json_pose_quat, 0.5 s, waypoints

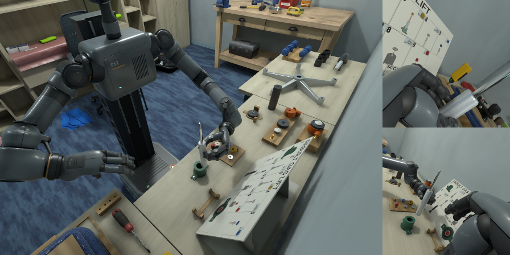R 507 -319 1041, 5 42 -91, 58 73 37, 96, tips 17 -13 122, 29 106 123, 6 107 125, -18 107 121. L 604 -25 951, -33 -94 -8, -94 33 4, 20, tips 16 -29 123, 25 -65 124, 6 -66 124, -13 -42 57. Base. Camera 925 -381 1525, -53 49 -69, 70 71 -4
{"right": {"position": [0.507, -0.319, 1.041], "rotation": [0.043, -0.300, -0.930, -0.210], "gripper": 0.096, "thumb": [0.017, -0.013, 0.122], "index": [0.029, 0.106, 0.123], "middle": [0.006, 0.107, 0.125], "ring": [-0.018, 0.107, 0.121]}, "left": {"position": [0.604, -0.025, 0.951], "rotation": [0.560, 0.437, -0.593, 0.381], "gripper": 0.020, "thumb": [0.016, -0.029, 0.123], "index": [0.025, -0.065, 0.124], "middle": [0.006, -0.066, 0.124], "ring": [-0.013, -0.042, 0.057]}, "base": [0.000, 0.000, 0.000]}

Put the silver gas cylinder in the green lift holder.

{"left": {"position": [0.585, -0.018, 0.933], "rotation": [0.579, 0.402, -0.581, 0.407], "gripper": 0.005, "thumb": [0.024, -0.066, 0.106], "index": [0.023, -0.047, 0.118], "middle": [0.006, -0.048, 0.116], "ring": [-0.013, -0.043, 0.056]}}
